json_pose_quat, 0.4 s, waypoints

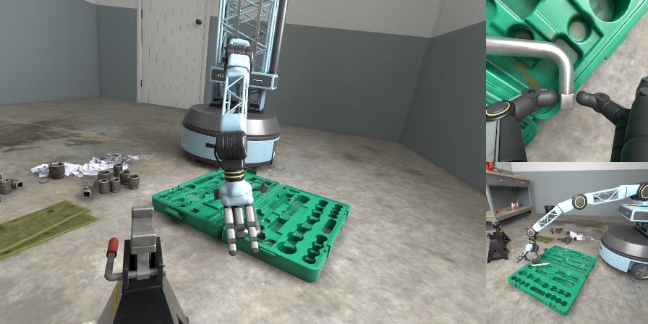R 944 260 53, 8 20 -98, 94 31 14, 27, tips 0 -27 158, 30 119 162, 0 24 160, -30 125 157. Camera 1683 359 528, -94 -15 -31, -19 97 12
{"arm": {"position": [0.944, 0.260, 0.053], "rotation": [0.027, -0.577, -0.809, -0.107], "gripper": 0.027, "thumb": [0.000, -0.027, 0.158], "index": [0.030, 0.119, 0.162], "middle": [0.000, 0.024, 0.160], "ring": [-0.030, 0.125, 0.157]}}

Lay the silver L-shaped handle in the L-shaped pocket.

{"arm": {"position": [0.944, 0.260, 0.052], "gripper": 0.016, "thumb": [0.000, -0.023, 0.158], "index": [0.030, 0.124, 0.156], "middle": [0.000, 0.016, 0.160]}}
